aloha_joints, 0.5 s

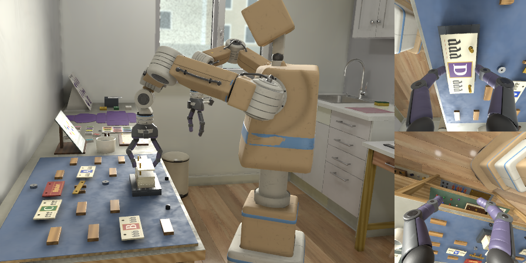R joints 121 34 -117 111 -73 20 28, 377 -262 150, 0 0 -100, -71 70 0, 68, tips 0 -43 146, 0 42 147. L joints 109 0 -118 72 -68 25 13, 450 107 101, 0 0 -100, 86 51 0, 53, tips 0 36 146, 0 -34 147. Torso joints 490. Base. Camera -97 1279 518, 28 -93 -22, -95 -30 3
[1.898, 0.005, -2.068, 1.261, -1.183, 0.435, 0.230, 0.42, 0.000, 0.036, 0.146, 0.000, -0.034, 0.147, 2.117, 0.594, -2.040, 1.930, -1.272, 0.343, 0.491, 0.54, 0.000, -0.043, 0.146, 0.000, 0.042, 0.147, 0.490, 0.000, 0.000, 0.000]

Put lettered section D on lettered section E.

[1.852, 0.003, -2.081, 1.253, -1.157, 0.397, 0.232, 0.42, 0.000, 0.037, 0.146, 0.000, -0.035, 0.147, 2.117, 0.595, -2.040, 1.930, -1.272, 0.343, 0.491, 0.55, 0.000, -0.044, 0.146, 0.000, 0.043, 0.147, 0.490, 0.000, 0.000, 0.000]
